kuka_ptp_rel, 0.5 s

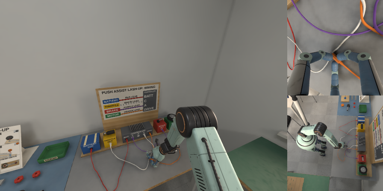R joints 16 38 111 76 32 43, 494 -30 7, 32 41 -86, -53 -68 -52, 13, tips 0 -15 133, 13 6 133, -12 6 133. Torso joints 254. Base. Head -19 23. Camera 61 179 739, 87 -30 -39, -33 -94 0

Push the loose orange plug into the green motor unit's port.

GRIP(0.0)
SET_thumb({thumb_x 0.0, thumb_y 5.4, thumb_z -2.6})
SET_index({index_x -3.0, index_y -1.4, index_z -3.9})
SET_middle({middle_x 3.2, middle_y -1.3, middle_z -4.0})
